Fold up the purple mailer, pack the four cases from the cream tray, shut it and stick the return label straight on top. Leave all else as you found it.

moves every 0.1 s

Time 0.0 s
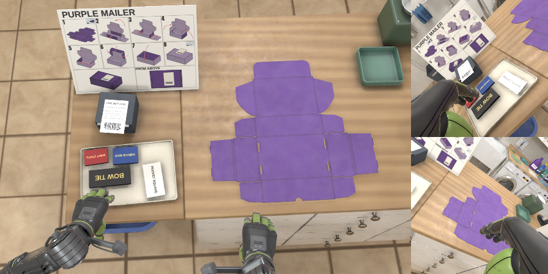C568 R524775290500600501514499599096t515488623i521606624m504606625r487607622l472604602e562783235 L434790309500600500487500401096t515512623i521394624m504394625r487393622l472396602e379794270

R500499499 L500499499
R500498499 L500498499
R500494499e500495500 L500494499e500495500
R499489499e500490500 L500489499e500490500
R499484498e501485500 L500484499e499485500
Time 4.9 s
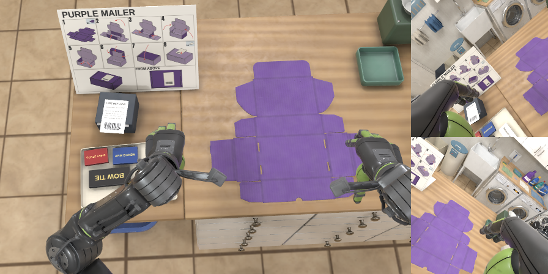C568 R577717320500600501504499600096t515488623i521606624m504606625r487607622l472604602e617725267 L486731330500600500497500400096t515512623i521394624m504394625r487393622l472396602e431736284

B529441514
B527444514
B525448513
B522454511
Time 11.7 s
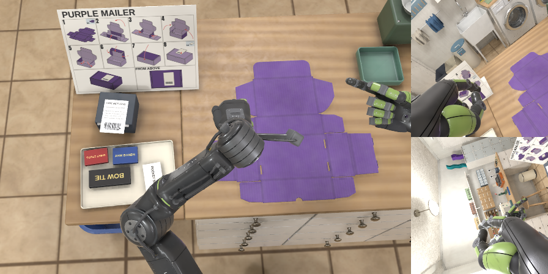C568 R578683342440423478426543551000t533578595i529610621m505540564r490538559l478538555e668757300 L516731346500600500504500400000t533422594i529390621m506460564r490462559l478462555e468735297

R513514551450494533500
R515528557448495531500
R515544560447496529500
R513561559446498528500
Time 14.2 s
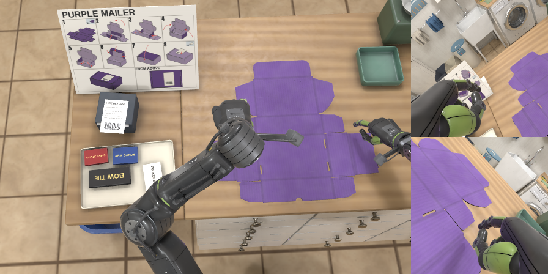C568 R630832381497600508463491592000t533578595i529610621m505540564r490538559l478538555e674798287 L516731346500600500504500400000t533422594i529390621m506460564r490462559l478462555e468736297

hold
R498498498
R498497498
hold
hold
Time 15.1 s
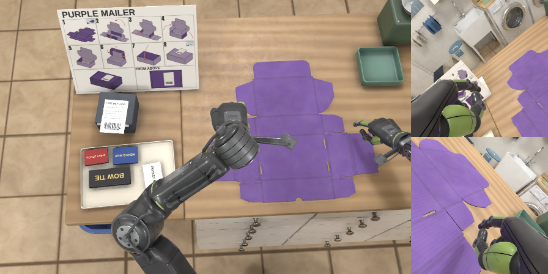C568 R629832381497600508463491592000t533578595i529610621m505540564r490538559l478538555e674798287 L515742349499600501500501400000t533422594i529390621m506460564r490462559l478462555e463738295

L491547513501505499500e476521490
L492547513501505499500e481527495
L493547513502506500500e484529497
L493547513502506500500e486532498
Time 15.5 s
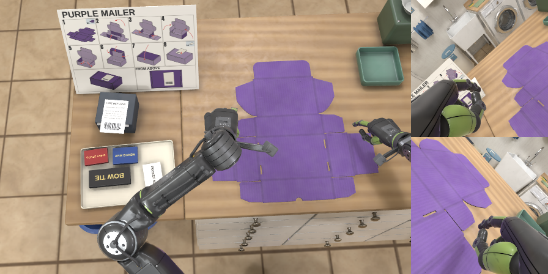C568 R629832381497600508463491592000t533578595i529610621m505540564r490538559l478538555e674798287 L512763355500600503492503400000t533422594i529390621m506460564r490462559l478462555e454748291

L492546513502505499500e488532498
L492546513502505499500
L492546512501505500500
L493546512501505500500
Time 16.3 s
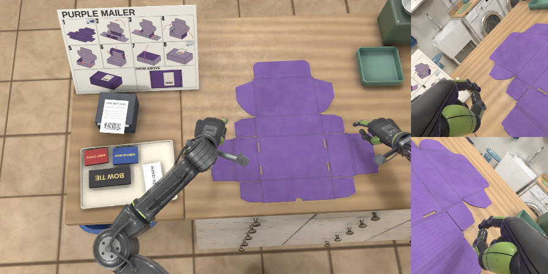C568 R629831381497600508463491592000t533578595i529610621m505540564r490538559l478538555e674798287 L506804368501600506476506403000t533422594i529390621m506460564r490462559l478462555e447771288

L492546513502505500500
L493546513502505500500
L494545512502504499500
L497546511501503499500
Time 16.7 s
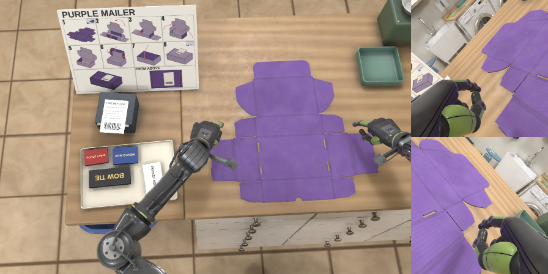C568 R629832381497600508463491592000t533578595i529610621m505540564r490538559l478538555e674798287 L503824374502600508470508405000t533422594i529390621m506460564r490462559l478462555e447780287

L499545509
L501528505e505509504
L500508501
hold
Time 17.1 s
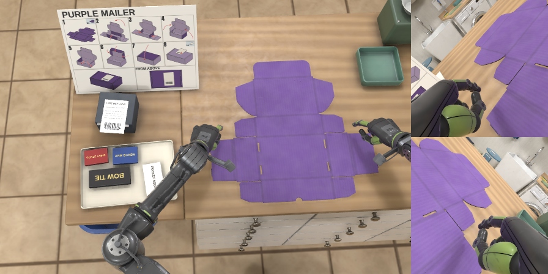C568 R629832381497600508463491592000t533578595i529610621m505540564r490538559l478538555e674798287 L503834376503600508469508405000t533422594i529390621m506460564r490462559l478462555e449784288

hold
hold
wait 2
L500498498
hold
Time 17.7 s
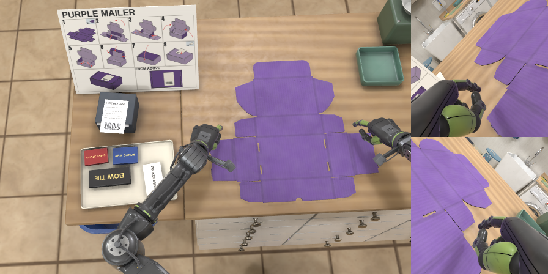C568 R629832381497600508463491592000t533578595i529610621m505540564r490538559l478538555e674798287 L504834376503600508469508405000t533422594i529390621m506460564r490462559l478462555e449784288

hold
hold
R499512500 L499515500
R498524502 L499530501
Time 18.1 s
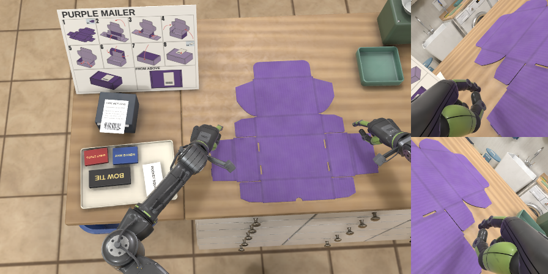C568 R629833381497600508463491592000t533578595i529610621m505540564r490538559l478538555e673799287 L503836376503600508469509405000t533422594i529390621m506460564r490462559l478462555e449785288

R498523502 L500528501
R499514500 L500515500
R500506499 L500506499
hold
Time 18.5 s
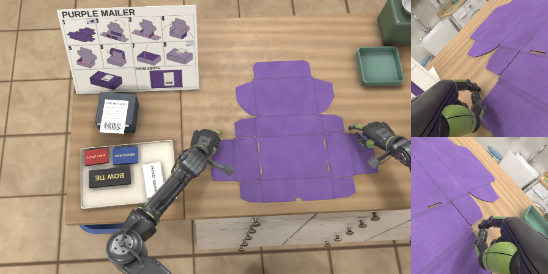C568 R629841382497600508463491592000t533578595i529610621m505540564r490538559l478538555e672802287 L503845377503600508469508405000t533422594i529390621m506460564r490462559l478462555e450789288

hold
hold
hold
R499499499 L500500499
R499500499
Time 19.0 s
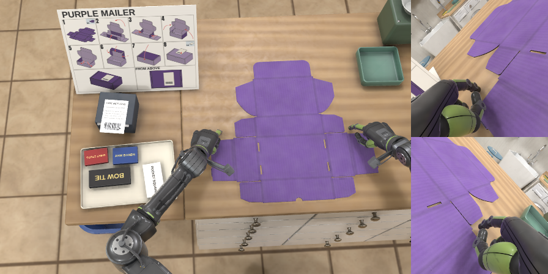C568 R629841382497600508463491592000t533578595i529610621m505540564r490538559l478538555e672802287 L503845377503600508469508405000t533422594i529390621m506460564r490462559l478462555e450789288

L500501499
R500501499 L500501499
R500501499 L500501499
R500501499 L500501499
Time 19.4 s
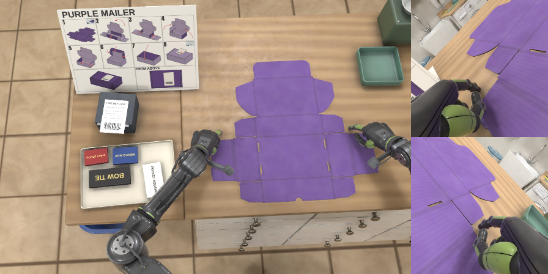C568 R629842382497600508463491592000t533578595i529610621m505540564r490538559l478538555e672802287 L503846377503600508469508405000t533422594i529390621m506460564r490462559l478462555e450789288

R500501499 L500501499
hold
L500500499
R499499500 Li500501500
hold
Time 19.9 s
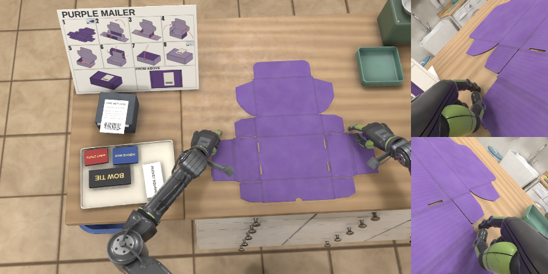C568 R628843382497600508463491592000t533578595i529610621m505540564r490538559l478538555e672802287 L503847377503600508469509405000t533422594i529390621m506460564r490462559l478462555e450790288

hold
hold
Li499501501
R500500499 L500500499
R500501499 L500501500
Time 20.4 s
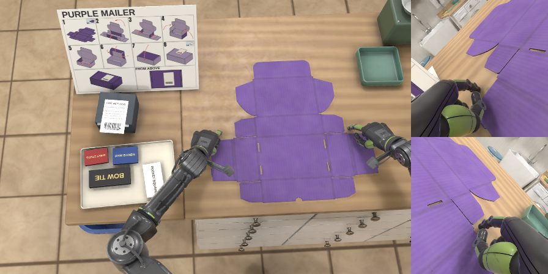C568 R628843382497600508463491592000t533578595i529610621m505540564r490538559l478538555e672802287 L503847377503600508469509405000t533422594i529390621m506460564r490462559l478462555e451790288

R500501499
R500501499
R499501500
R499501500
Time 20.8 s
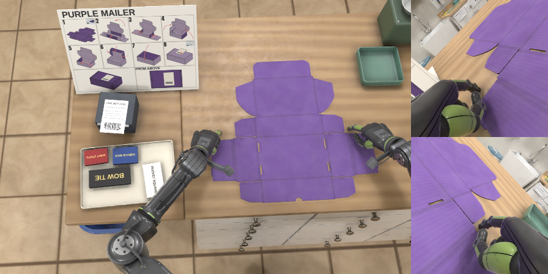C568 R628844382497600508463491592000t533578595i529610621m505540564r490538559l478538555e671803287 L503847377503600509469509405000t533422594i528390622m506460564r490462559l478462555e451790288

Li500501500
R500500499
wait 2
Ri500499501
R499499497 L499501497
R494499487 L494501486
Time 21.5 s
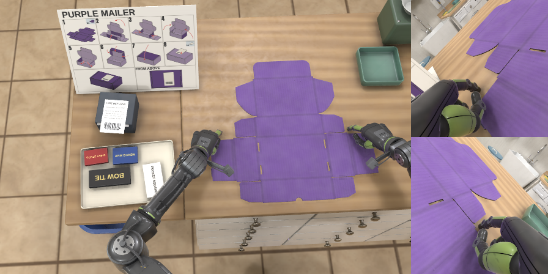C568 R628844382497600508463491592000t533578595i529611621m505540564r490538559l478538555e671803287 L503847377503600509469509405000t533422594i529390621m506460564r490462559l478462555e451790288

R489500475 L488500474i500501501
R486500468 L485500467
R486499467 L485500466i500503502
R486499468 L485500467
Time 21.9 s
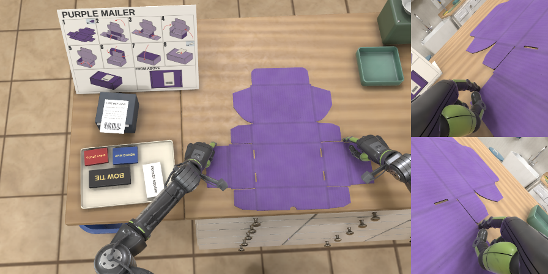C568 R623844370497600509463491592000t533578595i528611621m505540564r490538559l478538555e676804280 L498847365503600509469509405000t533422594i529388621m506460564r490462559l478462555e443789278

R486500470 L486501468i500504501
R486500470 L486501468
R486500469i501499500 L486501467
R487500469499500499500 L486500467
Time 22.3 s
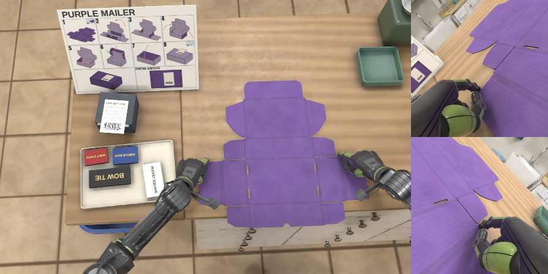C568 R617844358496600509463490592000t533578595i528611621m505540564r490538559l478538555e679804274 L492847352503600509469509405000t533422594i529389621m506460564r490462559l478462555e436786266

R487500469i501498500 L486500467
R487500471 L487501470i499504502
R488500475i501497501 L488501474
R491500481 L491501480
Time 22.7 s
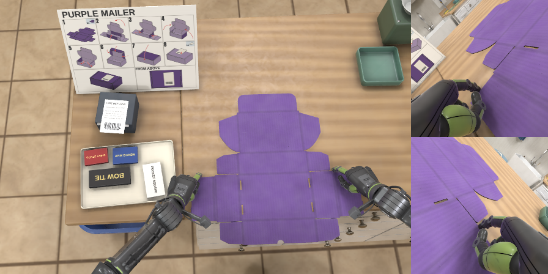C568 R611844346497600509463491592000t533578595i529610621m505540564r490538559l478538555e681805270 L486847339503600509469510405000t533422594i529389621m506460564r490462559l478462555e431781255

R495498487 L494499486
R498491494 L497491493i500504501
R500482500i500498501 L499483499
R502476503i499500500 L500477502500501501500
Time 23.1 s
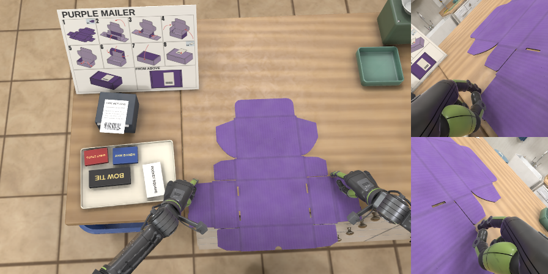C568 R609840343497600508463491592000t533578595i530608622m505540564r490538559l478538555e682804271 L484843336503600508469509405000t533422594i528393622m506460564r490462559l478462555e430779251

R503477502i499501500 L500477501i500498499
R502486500 L500485500
Li500498499
R500499499
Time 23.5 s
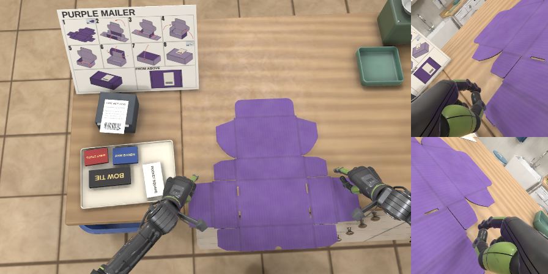C568 R610834343497600508463491592000t533578595i529609622m505540564r490538559l478538555e682802272 L484838337502600508469508405000t533422594i529391621m506460564r490462559l478462555e430777250

Li500499500
hold
hold
R501499499
R502500500
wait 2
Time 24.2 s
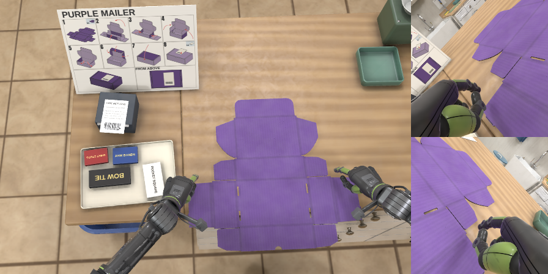C568 R610835344497600508463491592000t533578595i529609622m505540564r490538559l478538555e682801272 L484838337502600508469509405000t533422594i529390621m506460564r490462559l478462555e430777250

hold
Rt501501500i500502499m500500501
Rt509506497i500512494m500497515r500498505l500499501
Rt518513494i499519489m500520551r499504535l500498515
Rt521519487i498528480m499575559r496545561l492518544
Rt515521481m499609527r493602538l484564543
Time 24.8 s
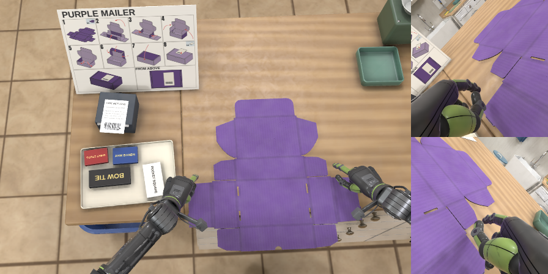C568 R610835344497600508463491592000t550589591i528628611m505556614r489540594l479536572e682801272 L484838337502600508469509405000t533422594i529390621m506460564r490462559l478462555e430777250

Rt507516481m499591494r494599509l478584516
Ri500506493m500544480r496561483l487568489
Rt498502498m500512491r499517487l497527486
Rt498500501i500503497m500508492r499509491l502508492
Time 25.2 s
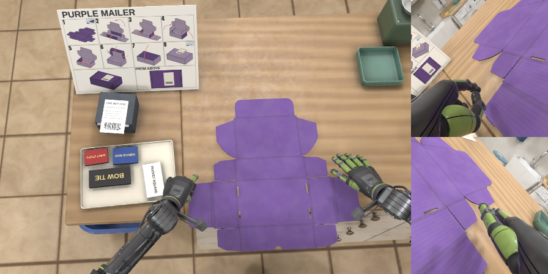C568 R610835344497600508463491592025t557604573i527642598m504647609r483638604l459619589e682801272 L484838337502600508469509405000t533422594i529390621m506460564r490462559l478462555e430777250

R504498503499497500500m500506493l501504496 L505498494501504499500
R510497511498491499500t500500501 L512498484501511499500
R515496517498487499500l500502498 L517498477501516499500
R517495518498485499500 L519498475502517499500
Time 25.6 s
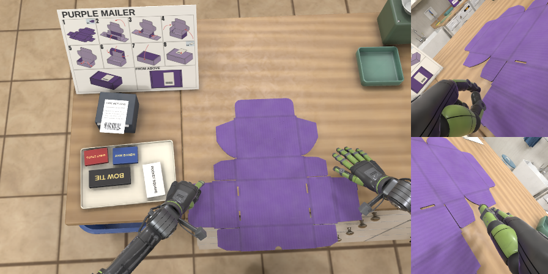C568 R614834348498600505452494588030t556604574i527644597m504653602r482644598l460623585e683799273 L488837331505599509456510411000t533422594i529390621m506460564r490462559l478462555e429776247

R517495518498485499500 L519498475502517499500
R516495518498486499500 L519499474502518498500
R515495518498486499500 L519499475501518498500
R515495519498485499500 L519498475501517499500
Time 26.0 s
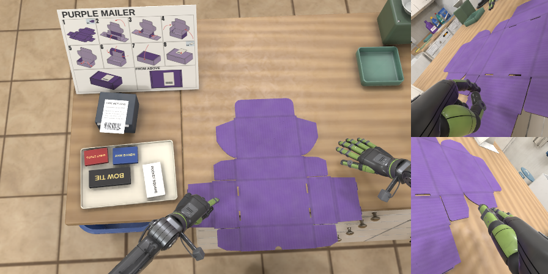C568 R621833356499600502435499576030t556604575i527644597m504653602r482644598l460623585e681797277 L496837321509599510434513426000t533422594i529390621m506460564r490462559l478462555e428774243

R515496519498485499500 L519498475502517499500
R514496518499485499500 L519499476502518498500
R512498519499486498500 L519502477501518498500
R508500520499487498500 L520504479501518499500
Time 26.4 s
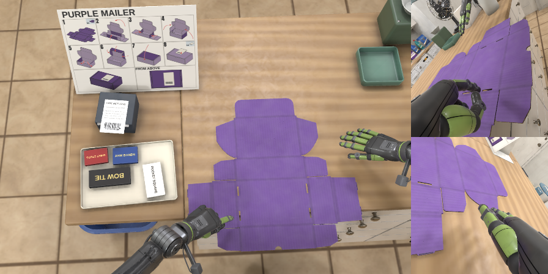C568 R628832364502600499420502560030t556604575i527644597m504653602r482644598l460623585e676796285 L505837310514599509418516446000t533422594i529390621m506460564r490462559l478462555e428773242

R502504521499487498500e480496526 L521508482501518499500
R497508523499488498500 L522513484500517500500
R493511524499489498500 L523516486500517500500
R490512523500490498500 L522517488500517500500e505514524
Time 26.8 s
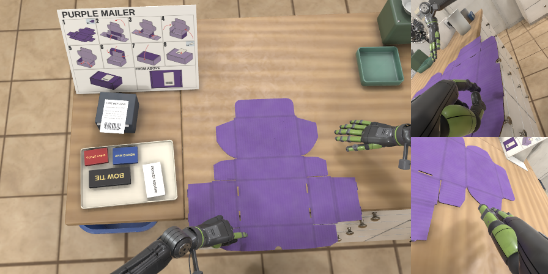C568 R627836374505600497410506544030t556604575i527644597m504653602r482644598l460623585e666796296 L514842303516599506406517469000t533422594i529390621m506460564r490462559l478462555e429778248

R489510518501493499500 L517517491500513500500e504511520
R489507511 L509516495500506500500
R489506505 L502516497
R488504503 L500516498
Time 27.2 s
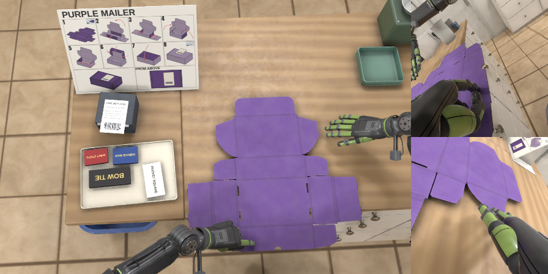C568 R622840380506600497408507538030t556604575i527644597m504653602r482644598l460623585e658796303 L519850301517599504403517480000t533422594i528390621m506460564r490462559l478462555e431782254

R486505502501499501500 L500513499
R484507503501499503500 L500506499
R483509503502499505500 Li501501500
R483509502502499505500
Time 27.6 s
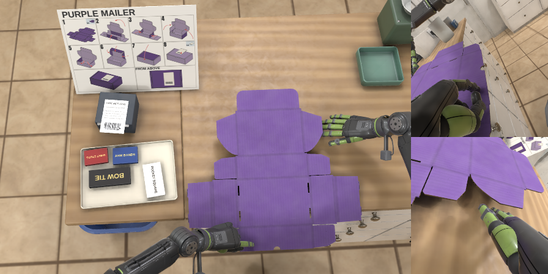C568 R615843382502600499407503537030t556604575i527644597m504653602r482644598l460623585e654798304 L518854301517598504404517480000t533422594i529389621m506460564r490462559l478462555e431784254

R482509502503499507500
R480510504504499509500 Li500502501
R479511505504499511500
R478510505504499511500
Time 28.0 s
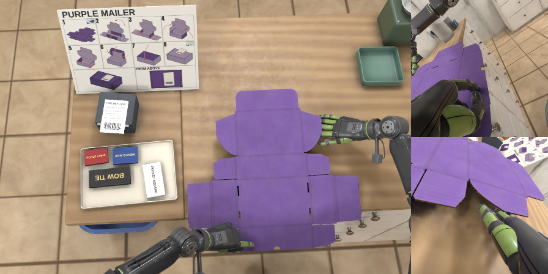C568 R606848384490599503407489535030t556604575i527644597m504653602r482644598l460623585e650802304 L518854301517598504404517480000t533422594i529390621m506460564r490462559l478462555e431784254

R479510504504499511500
R480509504504499510500
R479508504504499510500
R479507504504499510500
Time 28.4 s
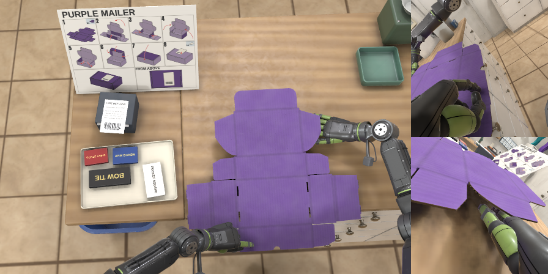C568 R596853387474596509409473533030t556604575i527644597m504653602r482644598l460623585e643807305 L518854301517599504404517480000t533422594i529390621m506460564r490462559l478462555e431784254

R484505503503499508500 Li499501500
R492503500
R499500499
hold
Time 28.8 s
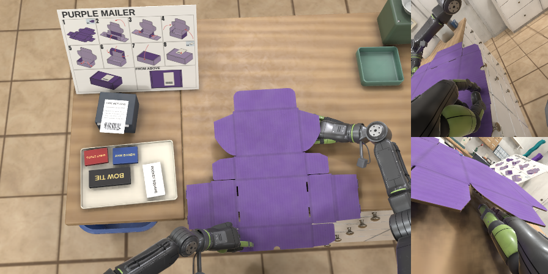C568 R592854388468594511411466531030t556604575i527644597m504653602r482644598l460623585e639808305 L518854301517598504404517480000t533422594i529390621m506460564r490462559l478462555e431784254

hold
hold
hold
R501498499
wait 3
L503482509500498500500
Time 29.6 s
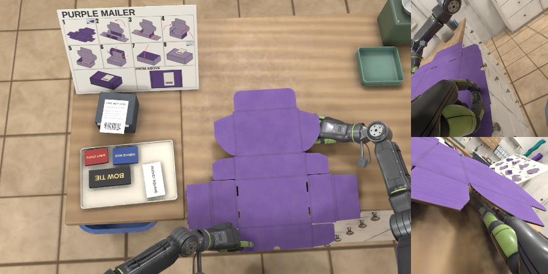C568 R592854388468594511411466531030t556604575i527644597m504653602r482644598l460623585e640808305 L518854301517598504404517480000t533422594i529391621m506460564r490462559l478462555e431784254

L506466519500494500500
Ri500498502 L508470522500488499500i500499500
L510483522501483499500
Ri499499501 L511493523502479498500
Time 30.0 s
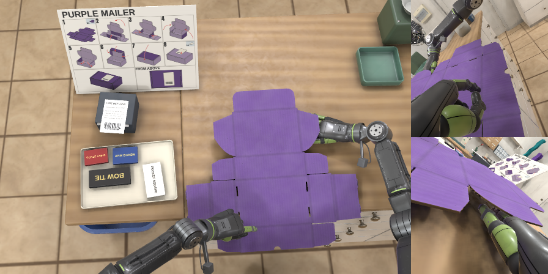C568 R592854388468594511411466531029t556604575i527642599m504653602r482644598l460623585e640808305 L521843310517598507408518465000t533422594i528390621m506460564r490462559l478462555e432782257

Ri500501498 L513497523502477497500
L513500521501476497500
Ri500502497 L513502518502476497500
L513505509503476497500
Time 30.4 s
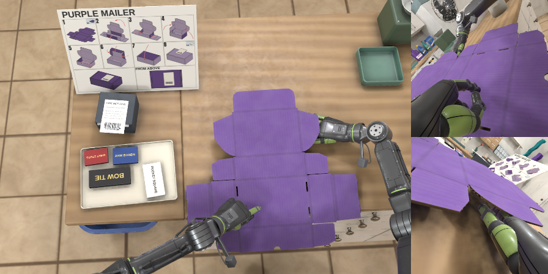C568 R592854388468594511411466531029t556604575i527643597m504653602r482644598l460623585e640808305 L527843320517597515426523436000t533422594i529390621m506460564r490462559l478462555e435789262

L512508500504475497500
R500498498 L511510495504475498500
L510511493504476498500e518539500
Ri500499501 L508511493503481498500
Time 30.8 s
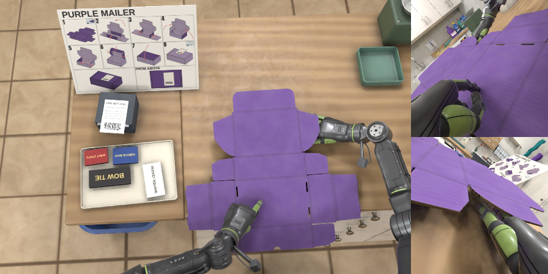C568 R592854388468594511411466531030t556604575i527644596m504653602r482644598l460623585e640808305 L531847320514596526454530416000t533422594i529390621m506460564r490462559l478462555e441805261

L506512495501487499500
L504512496500492501500
Ri500499501 L502513497499496501500i500502501
Ri500499501 L500511498i500503501
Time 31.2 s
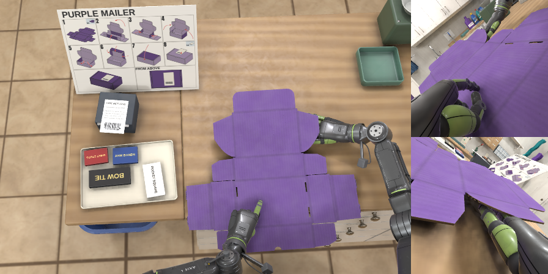C568 R592854388468594511411466531029t556604575i526643597m504653602r482644598l460623585e640808305 L533850319512594531467533412000t533422594i528386620m506460564r490462559l478462555e445813260

Ri500499502 Li500505502
Li501506502
hold
R500497500502500501500i501501499 L500507498i501507503
